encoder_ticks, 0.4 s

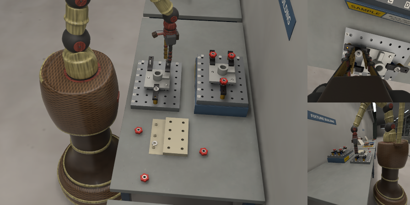R joints -27 11 36 103 1 30 12, 457 222 129, -1 0 -100, 25 -97 0, 26. Torso joints 272. Base. Camera 494 -1280 1427, -5 67 -74, 100 8 0
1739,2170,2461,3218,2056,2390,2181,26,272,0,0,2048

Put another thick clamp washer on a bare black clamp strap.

1740,2175,2465,3217,2056,2383,2181,17,272,0,0,2048
